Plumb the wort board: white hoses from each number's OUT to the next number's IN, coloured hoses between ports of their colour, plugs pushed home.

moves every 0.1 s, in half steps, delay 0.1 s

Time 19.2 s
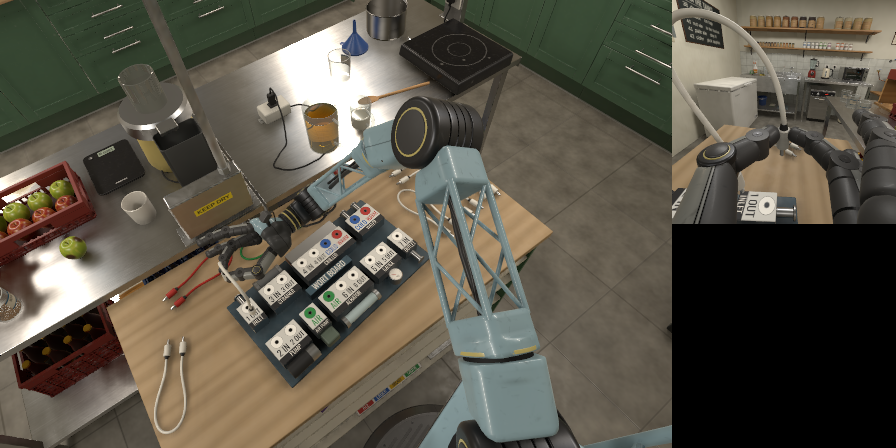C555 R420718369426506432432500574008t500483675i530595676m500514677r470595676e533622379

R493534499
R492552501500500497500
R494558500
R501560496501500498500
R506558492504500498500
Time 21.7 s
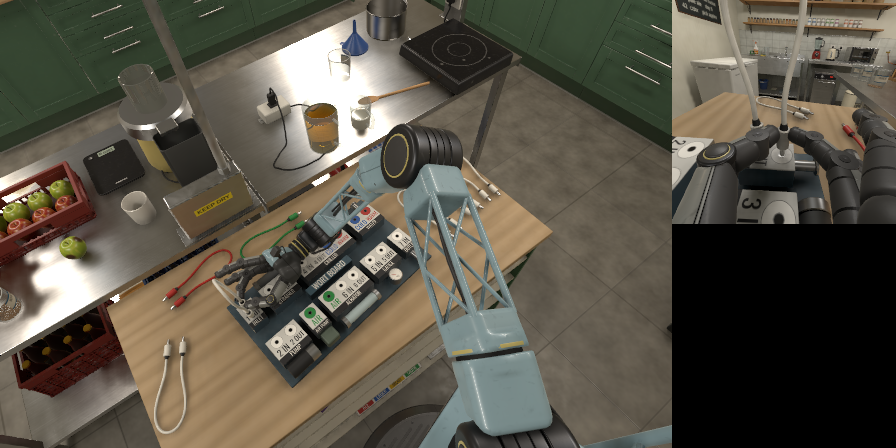C555 R423750364427515433432499573008t500483675i530595676m500514677r470595676e529640383

R502508501505500497500
R502510501508500494500
R499512502511500491500
R499516502511502491500
R499520502508502494500
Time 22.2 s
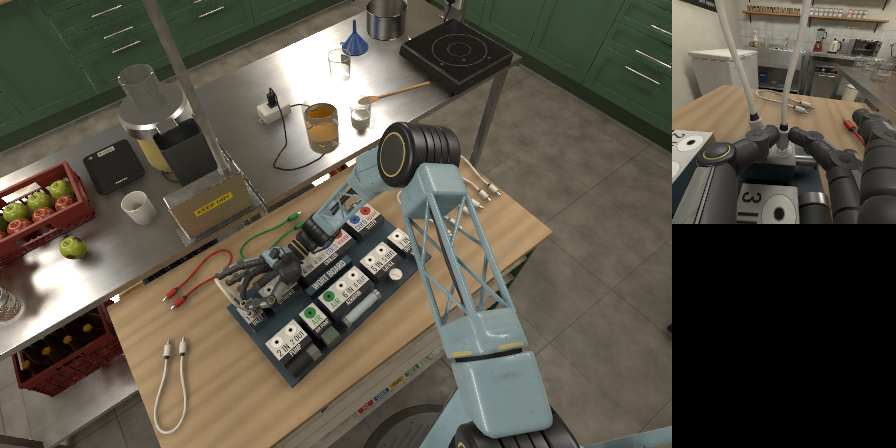C555 R423752364428523434432497573008t500483675i530595676m500514677r470595676e526637382

R502528501
R500536503503500497500
R499540502
R497528497
R497526497
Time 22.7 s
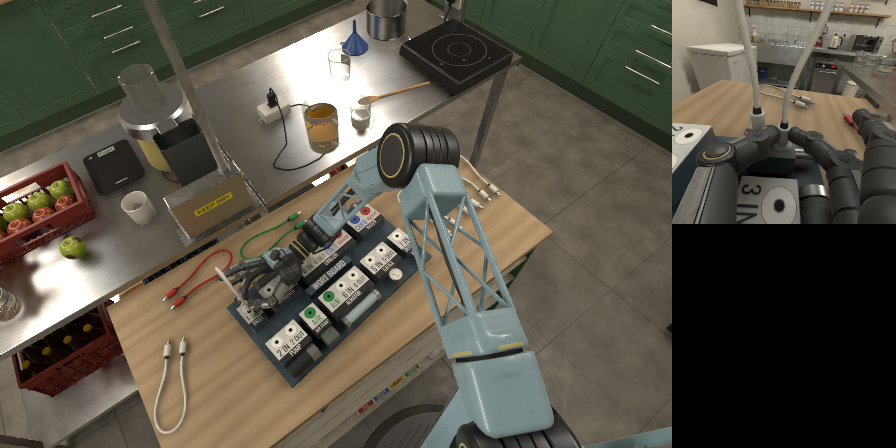C555 R424754365428524434432497573008t500483674i530595676m500514677r470595676e526638382

R497518497
R497510497
R497508497
R497510497
hold
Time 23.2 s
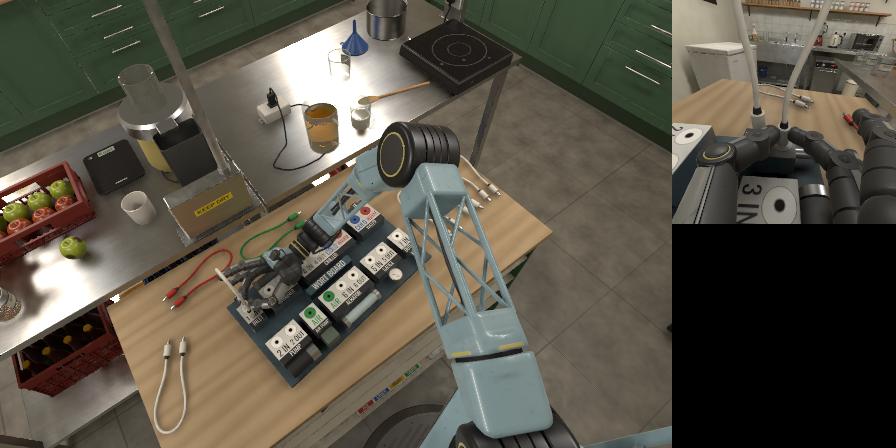C555 R424754365428524435432497573008t500483674i530595676m500514677r470595676e526638382

hold
hold
R497502497
R497496497
hold
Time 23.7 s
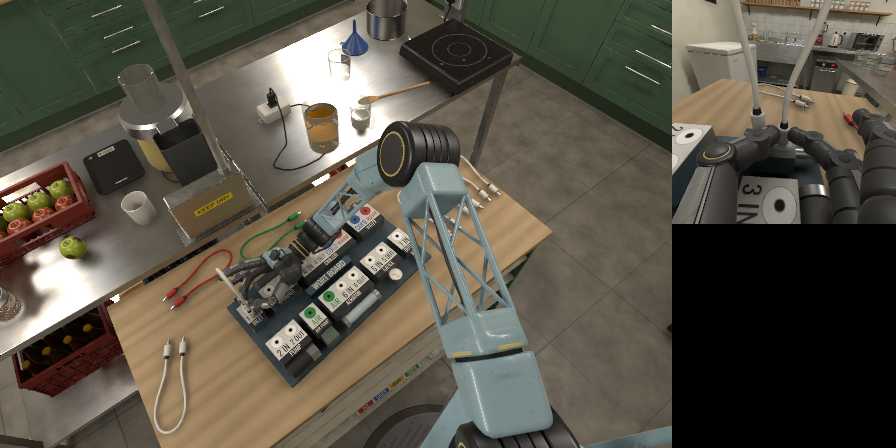C555 R424754365428525435432497573008t500483674i530595676m500514677r470595676e526637382

R497496497
hold
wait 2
R497500497t500516493m500476488
R498502499t500499500m500499500
R502500501m500501500
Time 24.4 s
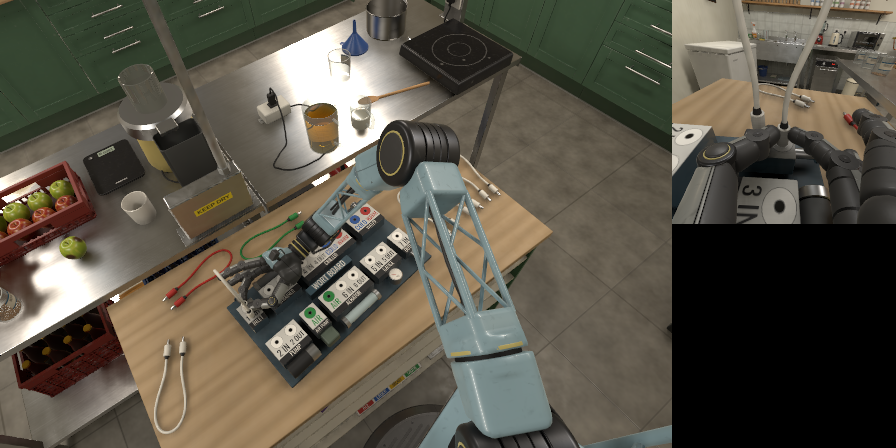C555 R424754365428525435432497573009t500482674i530595676m500515677r470595676e526637382

R506496505
R519486518t500500499
R532478530500502500500t500499500m500500499
R532476524504514498500t500494500i500509496m500506500r500509496
R522478502505528497500t500491501i500517491m500509501r500517491
